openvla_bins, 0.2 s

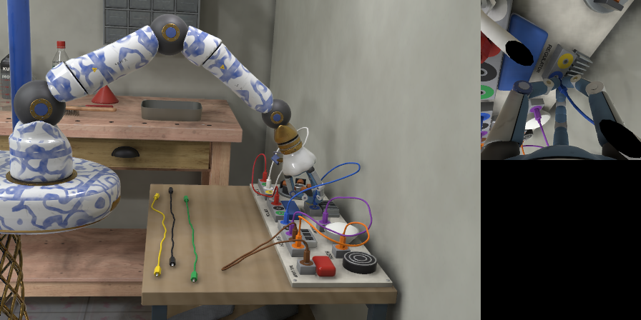R 194 100 1550, 42 86 30, 90 -43 -2, 6, tips 0 -10 143, 9 5 146, -11 6 145. Base. Camera 562, 6 -96 -27

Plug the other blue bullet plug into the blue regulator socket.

128 122 126 128 128 128 19 128 128 128 128 128 128 128 128 128 128 128 128
